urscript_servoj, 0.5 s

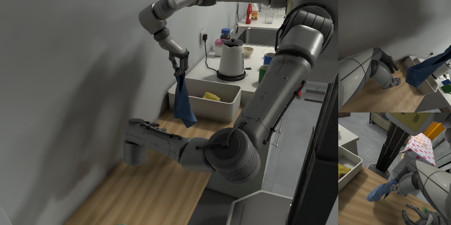R joints 92 19 -73 86 122 -93 -88, 511 92 383, 12 -9 -99, -99 7 -13, 0, tips 18 48 133, 18 63 136, 6 57 134, -11 55 131. L joints 18 59 -31 91 132 -52 -2, 529 268 207, -38 -86 -34, -92 36 13, 22, tips 15 -31 134, 25 -70 135, 7 -70 135, -11 -70 131. Torso joints 928. Camera 139 1014 818, 35 -77 -54, -92 -38 -6
servoj([1.6057, 0.3257, -1.2781, 1.5088, 2.1249, -1.6313, -1.5285]) # right
rq_move(255) # right
set_thumb([0.018, 0.048, 0.133]) # right
set_index([0.018, 0.063, 0.136]) # right
set_middle([0.006, 0.057, 0.134]) # right
set_ring([-0.011, 0.055, 0.131]) # right
servoj([0.3120, 1.0366, -0.5373, 1.5866, 2.3091, -0.9109, -0.0427]) # left
rq_move(200) # left
set_thumb([0.015, -0.031, 0.134]) # left
set_index([0.025, -0.070, 0.135]) # left
set_middle([0.007, -0.070, 0.135]) # left
set_ring([-0.011, -0.070, 0.131]) # left
set_torso([0.928])

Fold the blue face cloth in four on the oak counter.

servoj([1.6305, 0.2882, -1.2950, 1.5313, 2.0878, -1.7359, -1.7830]) # right
set_thumb([0.021, 0.076, 0.118]) # right
set_index([0.021, 0.040, 0.127]) # right
set_middle([0.006, 0.051, 0.131]) # right
set_ring([-0.011, 0.054, 0.131]) # right
servoj([0.3538, 1.0111, -0.5537, 1.5471, 2.2981, -0.9668, -0.0534]) # left
rq_move(201) # left
set_middle([0.007, -0.070, 0.136]) # left
